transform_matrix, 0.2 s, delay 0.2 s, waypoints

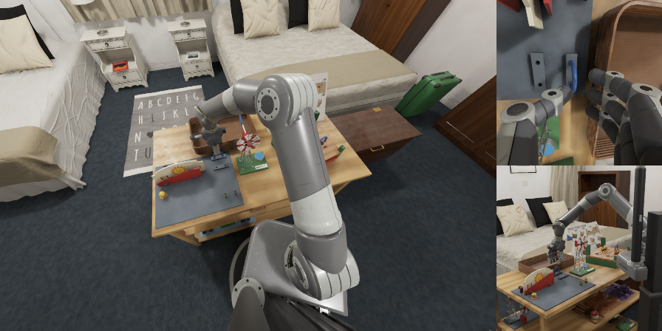R 511 484 122, 16 9 -98, 84 50 19, 22, tips 0 -23 176, 30 21 178, 0 22 178, -30 22 178. Camera 7 174 837, 51 13 -85, 25 -97 0
matrix: -0.510 0.845 0.162 0.511 0.860 0.501 0.095 0.484 -0.001 0.188 -0.982 0.122; gripper: 0.022; thumb: 0.000 -0.023 0.176; index: 0.030 0.021 0.178; middle: 0.000 0.022 0.178; ring: -0.030 0.022 0.178

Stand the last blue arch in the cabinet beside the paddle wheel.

matrix: -0.511 0.844 0.163 0.510 0.860 0.501 0.098 0.484 0.001 0.190 -0.982 0.111; thumb: 0.000 -0.024 0.176
